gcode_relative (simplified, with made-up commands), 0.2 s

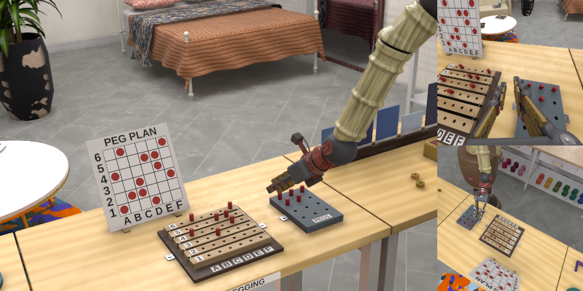R 604 303 107, 75 8 -65, 10 -99 -1, 18. Camera -404 1189 851, 75 -52 -41, -59 -81 -5

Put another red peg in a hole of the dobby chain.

G91 G1 X-1.4 Y-44.2 Z-1.3 A-0.3 B-0.2 C-3.1 S18.0
